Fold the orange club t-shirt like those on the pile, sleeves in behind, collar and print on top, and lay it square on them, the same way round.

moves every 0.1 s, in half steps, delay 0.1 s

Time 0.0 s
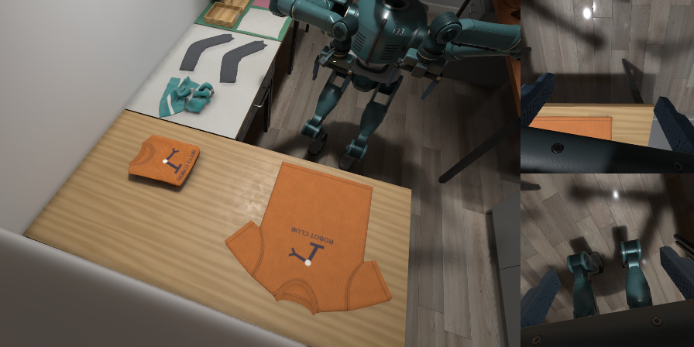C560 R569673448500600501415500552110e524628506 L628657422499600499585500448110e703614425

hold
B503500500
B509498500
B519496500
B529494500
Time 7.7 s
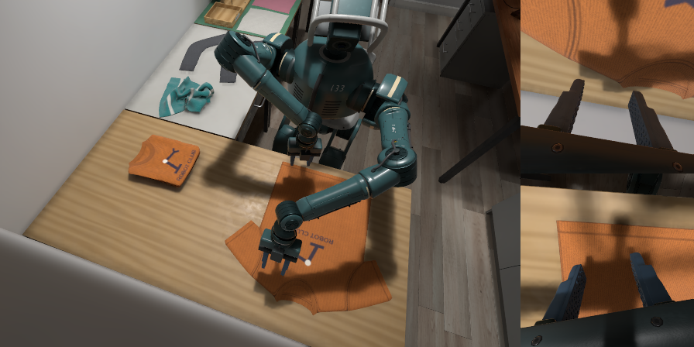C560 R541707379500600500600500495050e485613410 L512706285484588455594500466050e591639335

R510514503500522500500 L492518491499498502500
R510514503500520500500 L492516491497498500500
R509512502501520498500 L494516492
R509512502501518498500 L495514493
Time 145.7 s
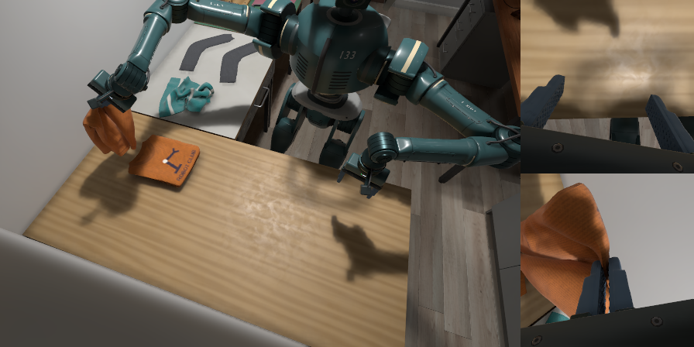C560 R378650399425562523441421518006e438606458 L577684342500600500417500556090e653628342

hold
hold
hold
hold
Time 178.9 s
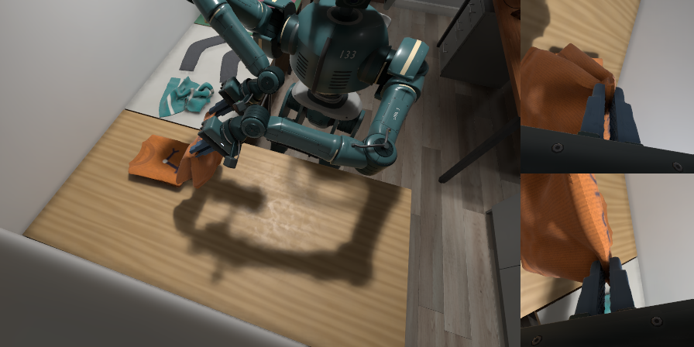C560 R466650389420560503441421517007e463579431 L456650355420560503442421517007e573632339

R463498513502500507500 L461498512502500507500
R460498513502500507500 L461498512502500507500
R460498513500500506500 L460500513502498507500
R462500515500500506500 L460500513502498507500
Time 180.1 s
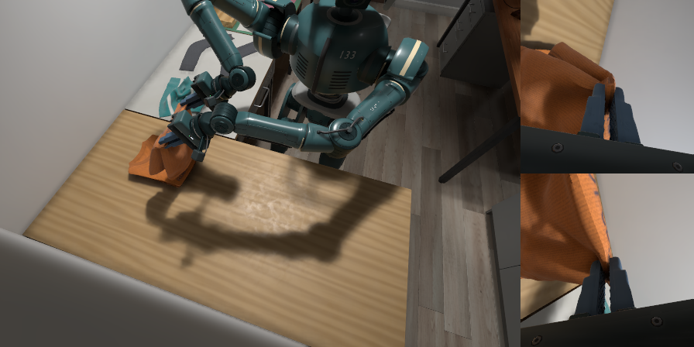C560 R444650397414550504451414515007e454581445 L433650363414550504451414515007e556634352

R489500504 L487500503
L496500502
hold
hold
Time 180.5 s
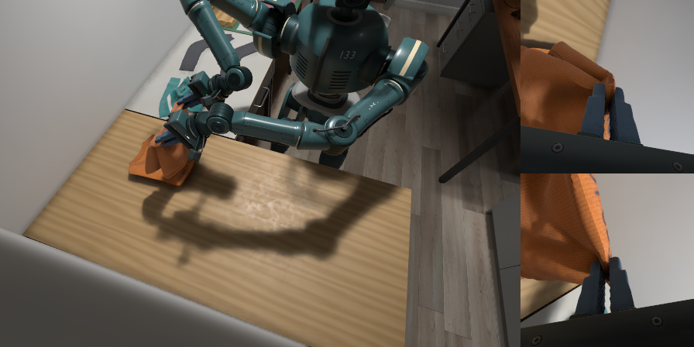C560 R441650398413550504452414514007e453582447 L431650364413549504452413514007e553634354

hold
hold
R500498497
R501498496 L503498497 B500500499
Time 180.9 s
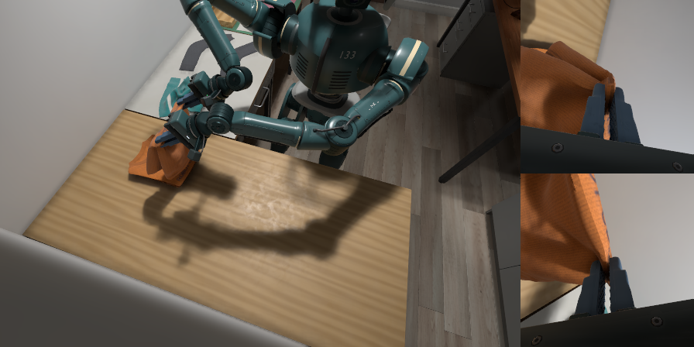C560 R441650398413549504452414514007e453582446 L431650363413549504452413514007e553634354

R502500494500498500500 L505498494500498500500 B500500497
R504500493 L506500490 B500499495
R506500490502498501500 L507500488500498500500 B500499494
R509500486502496501500 L512500486500496500500 B501499493
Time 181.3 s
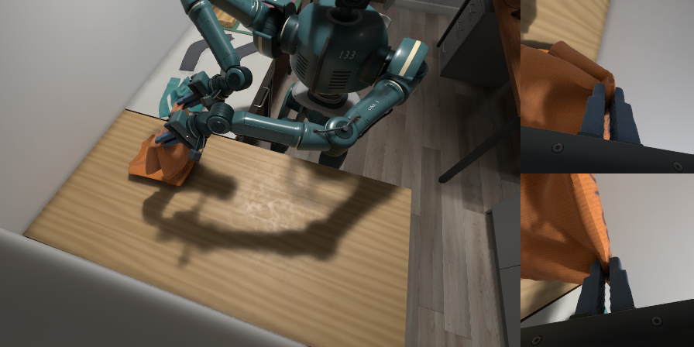C560 R441650398413550504451414514007e453581447 L431649363413549504452413514007e553634354

R510500482500496500500 L515500482 B501499491
R511500481500496500500 L516500477500496500500 B501499489
R512500479500494500500 L516500477500494500500 B500499487
R515500476500494500500 L520500473500494500500 B500499486
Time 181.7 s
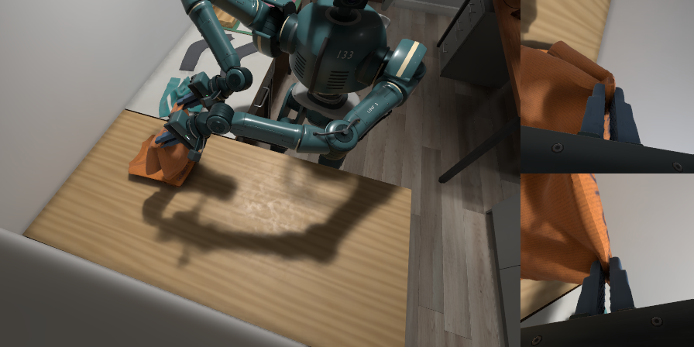C560 R441650397413549505452414514007e454581446 L431649363413549504452413514007e553634351

R516500472500494500500 L524500471502494501500 B500498485
R516500469500492500500 L526500467502494501500 B501498484
R516500469500492500500 L524500465500492500500 B501498482
R518500466500492500500 L527500465500492500500 B501498481
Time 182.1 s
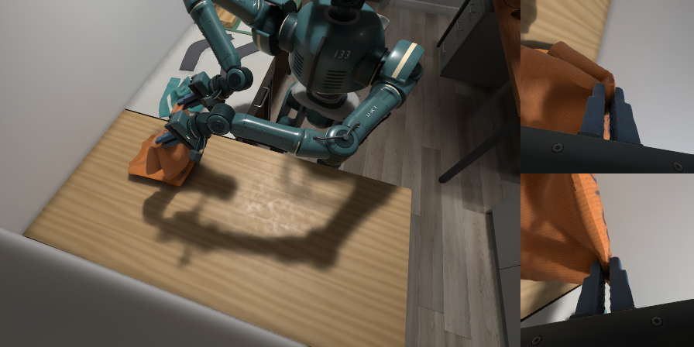C560 R441650397413549504452414514007e455581447 L431650363413549504452413514007e553635347

R520500464500492500500 L529500462500492500500 B501498480
R521500463499492502500 L532500459500492500500 B501498479
R522500461500490500500 L533500457499492502500 B501498478
R523500460500490500500 L533500457500490500500 B501497477
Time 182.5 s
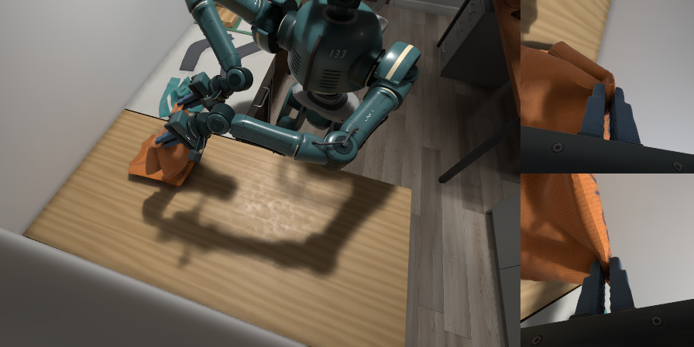C560 R441650397413549504452413514007e457581448 L431650363413549504452413514007e552635343

R523498460500490500500 L535498456500490500500e533496473 B501497477
R525500458500490500500 L535500456500490500500e536496473 B501497476
R526500457500490500500 L537500453500490500500e536498473 B501498476
R525500455500490500500 L537500453500490500500 B501498475
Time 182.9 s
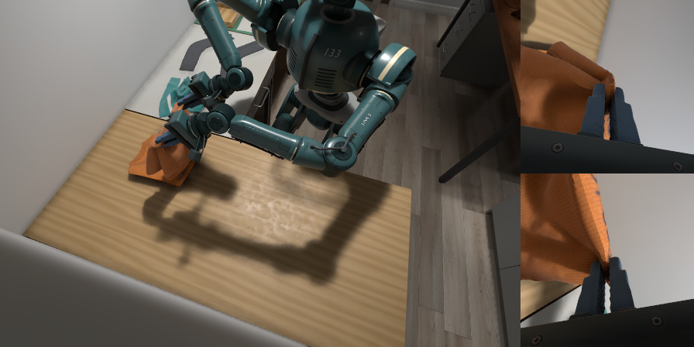C560 R441650397413549504452414514007e459581449 L431649363413549504452413514007e551635338

R525500455500490500500 L536500452500490500500 B501497475
R523500457500490500500 L536498454500490500500 B501497475
R526502457500490500500 L537500453500490500500 B501497475
R526500457500490500500 L537500453500490500500 B501497475
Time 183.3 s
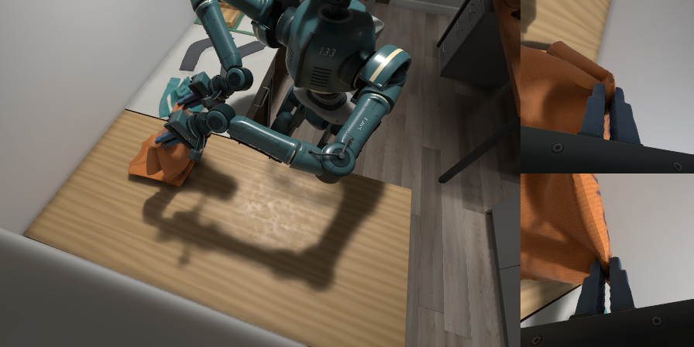C560 R441650397413549504452414514007e461582451 L431649363413549504452413514007e549636334

R525500455500490500500 L537500453500490500500 B501497475
R523500457500488500500 L536500454500490500500e538498477 B501498475
R525500458500488500500 L536500454500490500500e541498477 B501498476
R525500458499490502500 L536498454499490502500e539502478 B501497477
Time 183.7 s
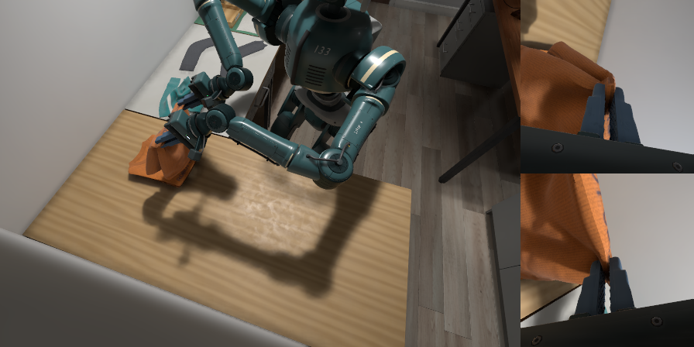C560 R441650397413549504452414514007e463583452 L431650363413549504452413514007e548637331

R523500460500492500500 L535500456500490500500e538504480 B501497477
R522500461500492500500 L532500459500492500500e534500481 B501498477
R521498463500490500500 L531500460500492500500e533502483 B501498478
R521500463500490500500 L531500460500492500500e537500481 B501498480
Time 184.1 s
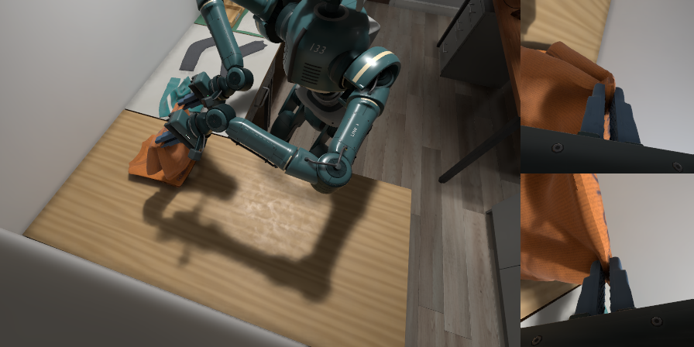C560 R441650397413549504452414514007e465584454 L431649363413549504452413514007e546637328

R520500464500492500500 L528500464500492500500 B501498481
R517500467500492500500 L527500465500492500500 B501498481
R517500470500492500500 L526500467502492501500 B501498482
R515500473500494500500 L523500470502494501500 B501498484
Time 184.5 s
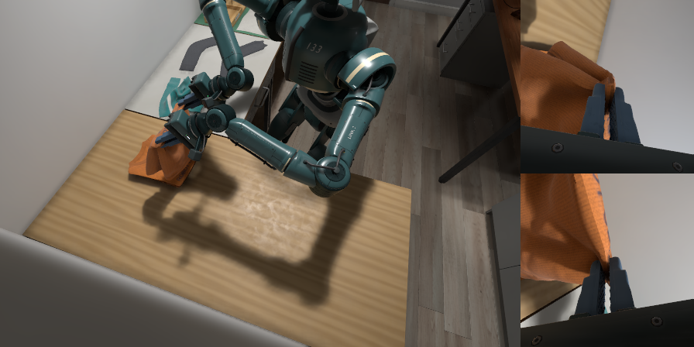C560 R441650397413549504452414514007e467585455 L431650363413549504452413514007e545637325

R515500473500494500500 L520500473500494500500 B501498486
R515500476 L519500474 B501498487
R512500479500496500500 L518498479500496500500 B500499488
R510500482500496500500 L515498479500496500500 B500499489
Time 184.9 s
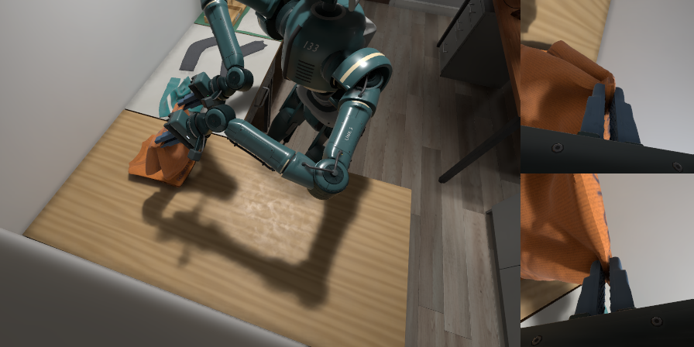C560 R441650397413549504452414514007e468586456 L431650363413549505452413514007e544638324

R507500485499496502500 L513500485499496502500 B500499491
R507500488499496502500 L509500486 B501499493
R505500491 L506500490500498500500 B501500495
R504498493 L506500492 B500500496
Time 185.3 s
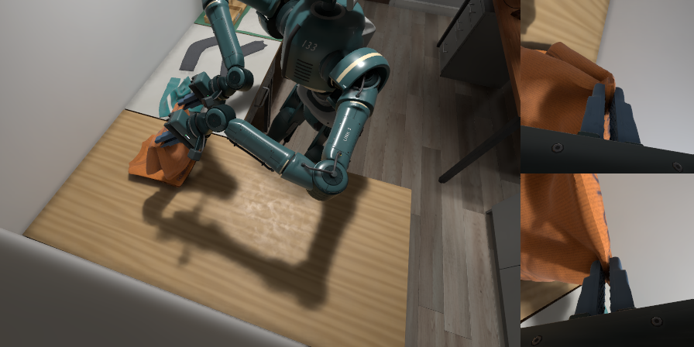C560 R441650397413549504452413514007e469586457 L431649363413548504453413515007e544638323

L504500495500498500500
R503500500
hold
hold
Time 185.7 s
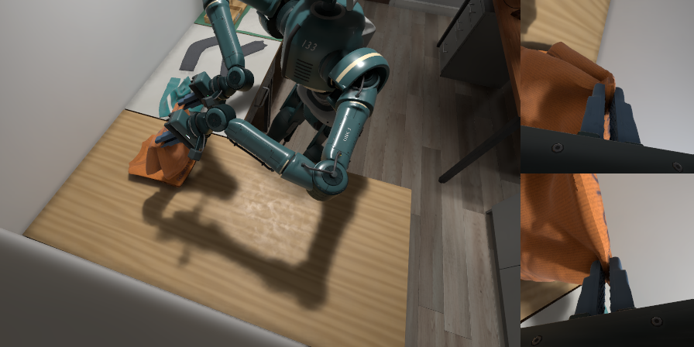C560 R441650397413549504452413515007e470586457 L431649363413549504452413514007e543638323

hold
hold
hold
hold
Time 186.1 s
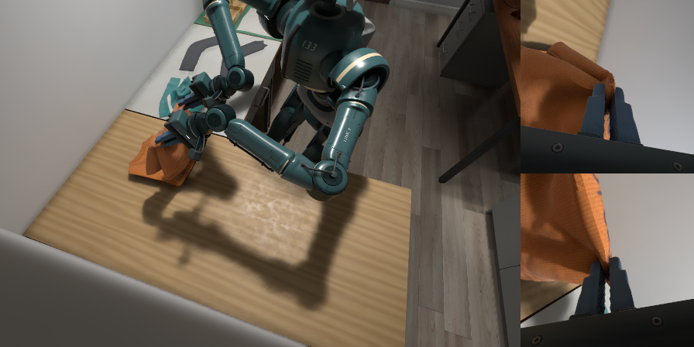C560 R441650397413549504452413515007e470586457 L431649363413549504452413514007e543638323

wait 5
R493500502 L493500502
R485500506502500501500 L485500506
R478500508 L478500508502500501500
R475500508500500503500 L475500508
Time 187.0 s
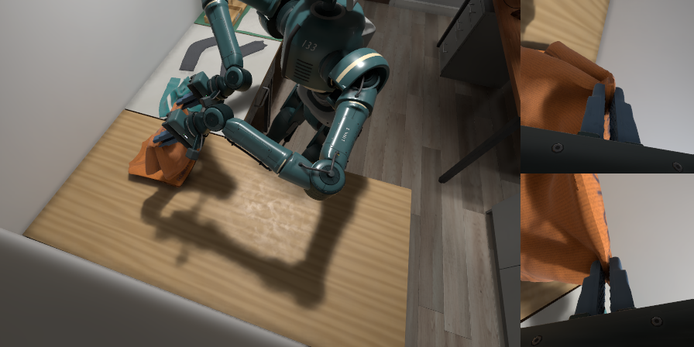C560 R439650398413549505452413514007e469586457 L429650364413549504452413514007e542638324

R474500509 L475500508500500503500
R474500509500500503500 L474500509
R471500510502500504500 L471502510502500504500
R468500510 L468502510
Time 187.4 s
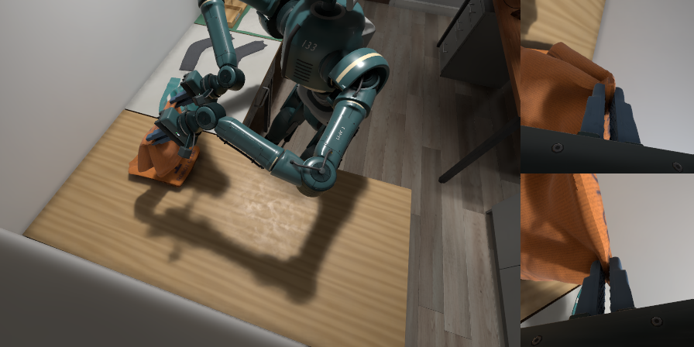C560 R435650400412547505454413514007e467587460 L424650365412548504453413514007e537639326

R467502511500500503500 L467502509500500503500
R466502513500500503500 L467500511499500504500
R465502510502500504500 L466500513500500506500
R465500510 L464502512
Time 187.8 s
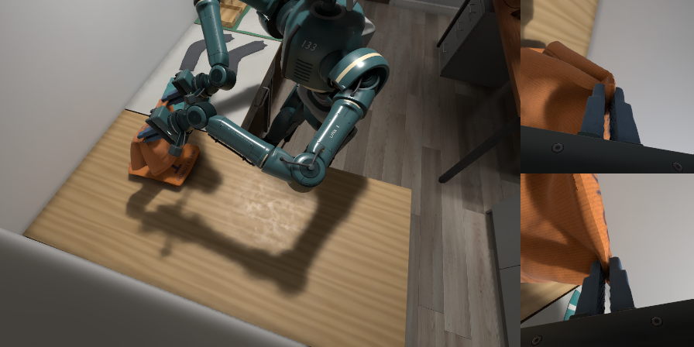C560 R427651402411545505456411513007e465587462 L416650368411545505456411514007e532640330

R464500512500500503500 L464502512502500504500
R463500513500500503500 L464500512
R463502513502500504500 L464502512500500503500e472494521
R464502512502500504500 L464502512500500503500
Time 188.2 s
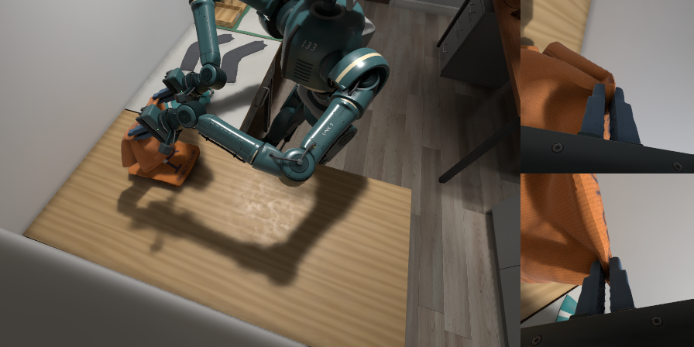C560 R419651405410543505458410513007e463588465 L409650371410543505458410513007e526641334

R464502512 L464502512502500504500
R464500512500500503500 L465502510502500504500
R467502511500500503500 L465504510502500504500
R467504511502500504500 L467504511
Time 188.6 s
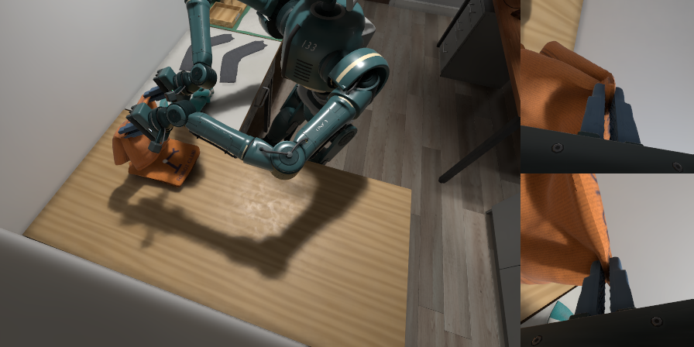C560 R411651408409541506459409512007e462589468 L401651373409541506460409512007e521640339

R467504511502498504500 L467504511500500503500
R468502510e484514516 L468502510
R470502511500500503500e478524520 L471502510502500504500
R471502510e481522516 L471504510
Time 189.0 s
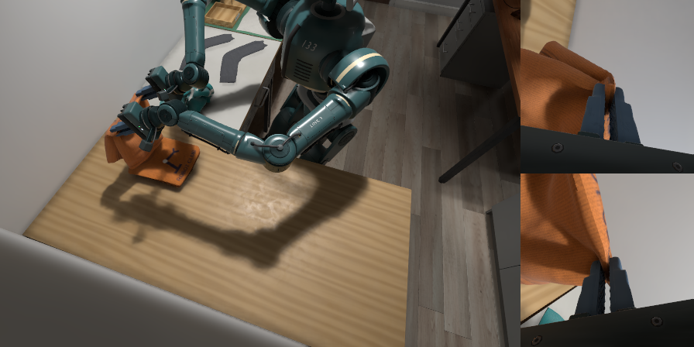C560 R405652410408540505461409511007e459591470 L394652375408540506461409512007e515640345

R471504510502500504500 L472506508500500503500
R472502508500500506500 L474502509499500504500
R475504508 L475502508
R478504508 L476504506500498503500
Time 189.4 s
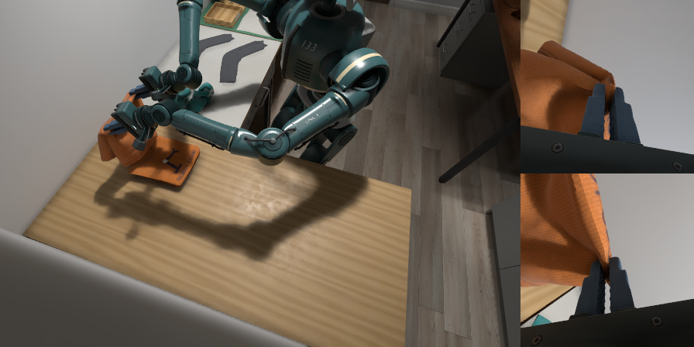C560 R399653412407537506464407511007e457594472 L388652378407537506463408511007e511640350

R478504508500500503500 L478504508
R479502506 L481504507503500503500
R482502506502500501500 L482502506
R485502506502500501500 L483502504500500503500
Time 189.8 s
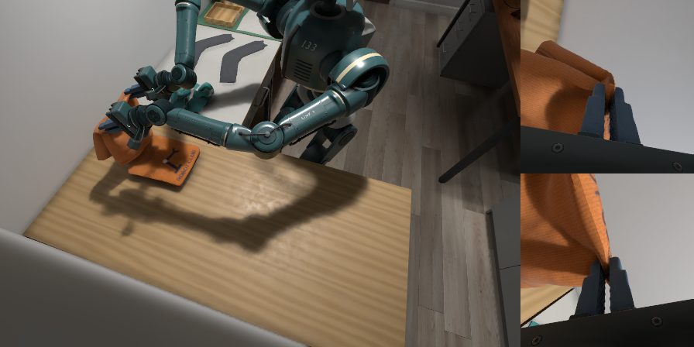C560 R394654413407536506465407511007e456596473 L384653379407536506464407510007e508640355

R486502504 L485502503
R489502504500500503500 L487502503
R493502502 L493500502
hold
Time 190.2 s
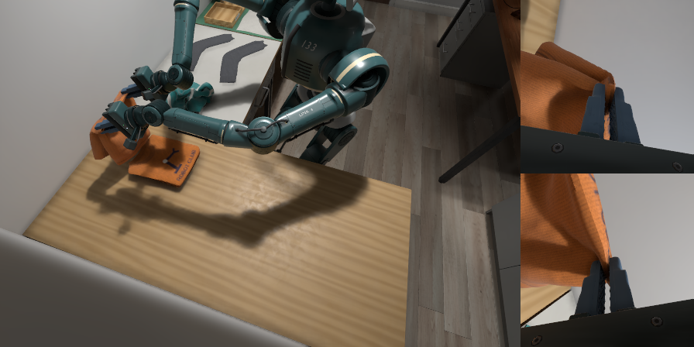C560 R391654414406535506466407510007e455596474 L381654380407535506465407510007e506640359

hold
hold
hold
hold
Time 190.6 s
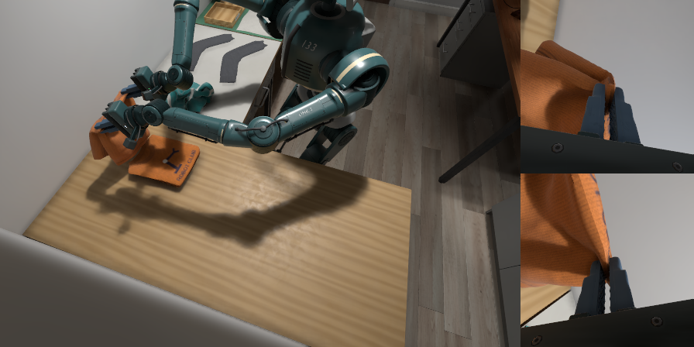C560 R391654414406535506466407510007e455597474 L381654380407535506465407510007e506640359

hold
hold
hold
hold
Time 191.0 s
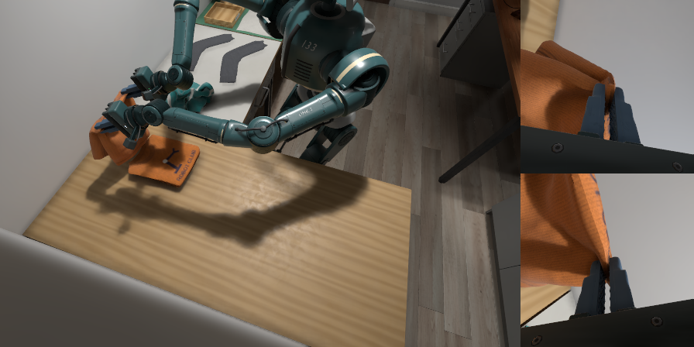C560 R391654414406535506466407510007e455597474 L381654380407535506465407510007e506640359

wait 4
R500504500 L500504500
R500508500498500499500 L500510500502500501500
R503512500 L501512498
R503512500 L503512497500500500500
R503514500501500498500 L503512497
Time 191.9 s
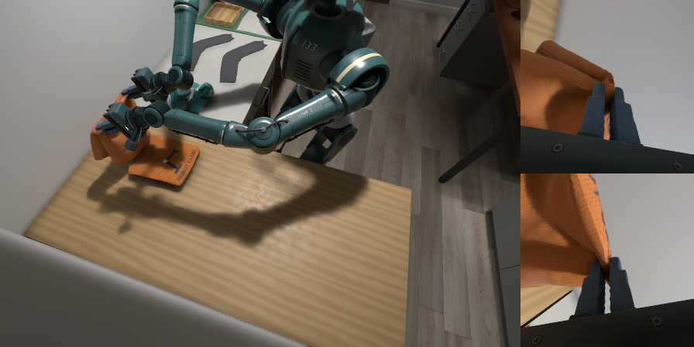C560 R391656414407535506465407511007e455597474 L381655380407535506466407510007e506641359

R503514500 L503514500
R504514498 L503514500
R505514497 L504514498500500497500
R507514498498500499500 L505516497
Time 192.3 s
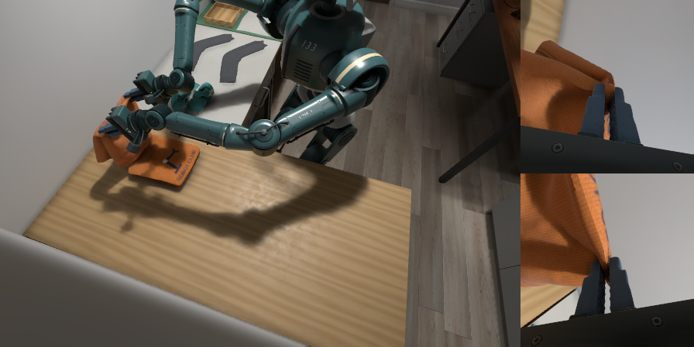C560 R392659414407536506465407511007e454599473 L382658380407535506465407510007e507643359

R507514498 L507516498
R507516498500500497500 L510518498
R511518496 L511516496498500499500
R514518496500500497500 L512518495500500497500e509502486
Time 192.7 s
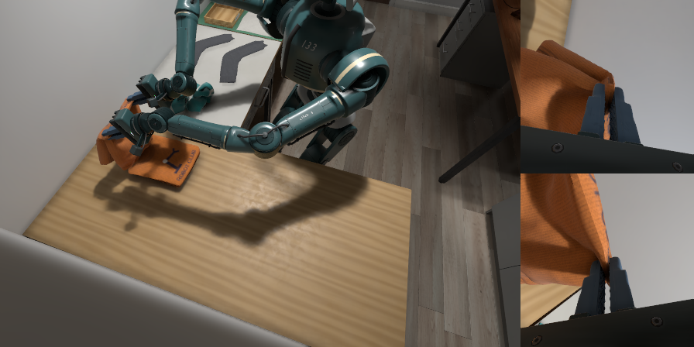C560 R393662414407537506463408511007e454600472 L383662379407537506464407510007e508644357

R517518496 L514518496500500497500
R517518496498500499500 L515516494
R517518496500500497500 L518518494500500497500
R515518494500500497500 L517518496
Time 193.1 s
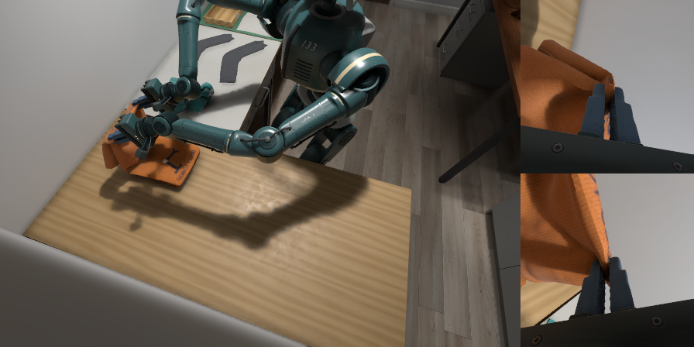C560 R397666413408539506462408511007e454602470 L386665378408538506462408511007e510646354

R516518493500500497500 L517518496500500497500
R518520494500500497500 L518518494498500496500
R519518495498500496500 L519518493
R519518495 L519520493500500497500
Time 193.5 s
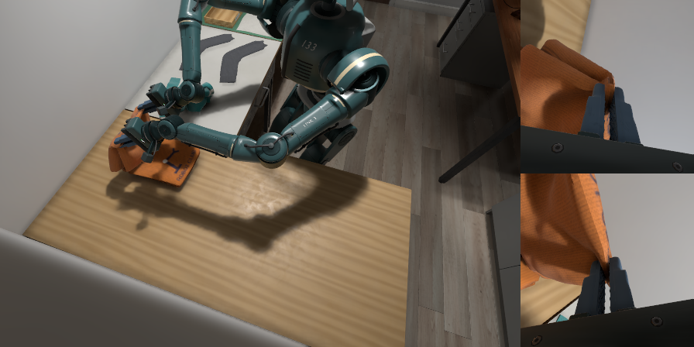C560 R400669411409541506460409512007e454603469 L389669377409540506460409511007e512648351

R521518494500500497500 L519518495500500497500
R521518494500500497500 L521518494498500496500
R521518494498500496500 L521518494
R522518492498500496500 L521520494500500497500
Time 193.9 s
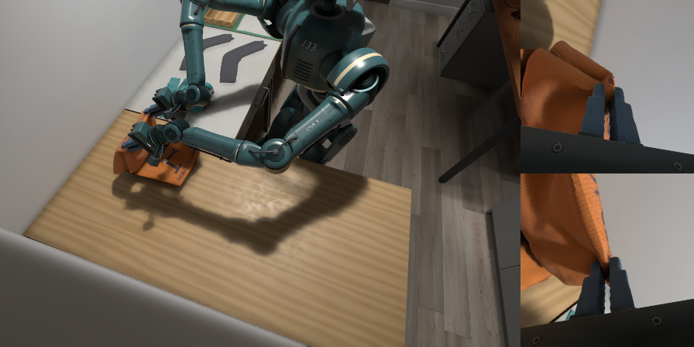C560 R404673410410543505458410512007e454605467 L393673376410543505458410512007e515650348

R521518491498500496500 L521518494500500497500
R522518492 L521518494498500496500
R521520494500500497500 L524520494498500496500
R522520492498500496500 L522520495
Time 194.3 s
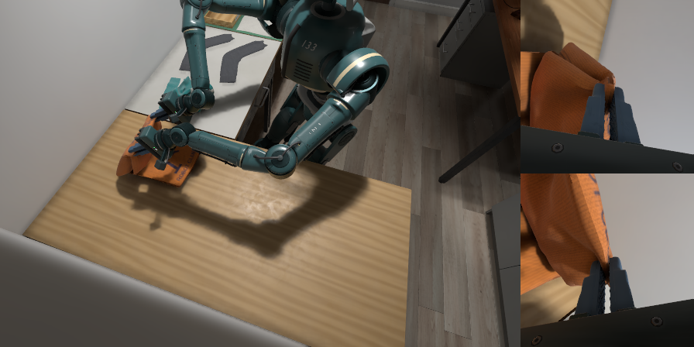C560 R408677409411545505456411514007e454607465 L398677374411545505456411513007e519653345

R522520492498500496500 L522520492500500497500
R521520494500500497500 L521520494498500496500e514500486
R521522494501500496500 L521520494498500496500
R522522492500500494500 L521520494498500496500
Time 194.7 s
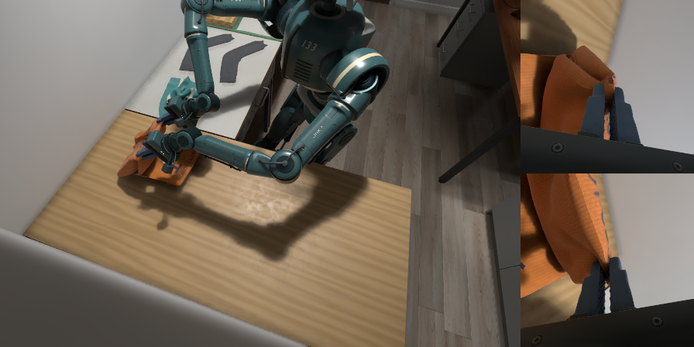C560 R413682407412548504453413514007e455609463 L403682373412547504453413514007e522654343

R522520492498500496500 L522522495
R521520494498500496500 L521522494500500497500
R521522494 L521520494500500497500
R521522494500500497500 L521522494500500494500
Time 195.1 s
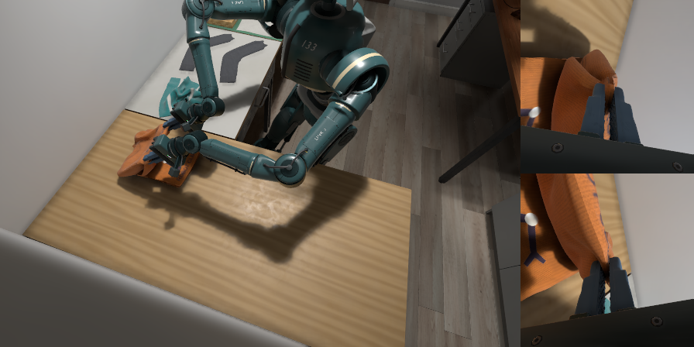C560 R418686405414550504451414515007e455611460 L407686372413549504452414514007e525656340

R521522494500500497500 L521520494
R521520494498500496500 L521520494498500496500
R521520494498500496500 L521522494
R521520494498500496500 L519520495500502497500
